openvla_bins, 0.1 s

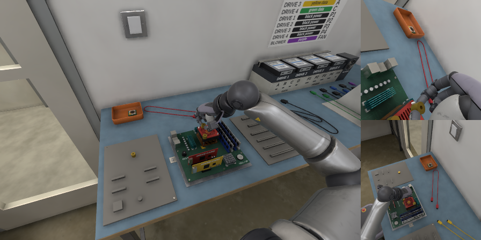R 78 23 548, -1 74 67, -57 -56 60, 4, tips 15 27 90, 16 49 92, 6 38 54, -8 36 48. Base. Head -30 42. Camera 475, 0 -74 -67

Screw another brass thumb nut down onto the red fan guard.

137 130 129 126 126 126 0 128 128 128 128 128 128 128 128 128 128 128 128 128 128 128 128 128
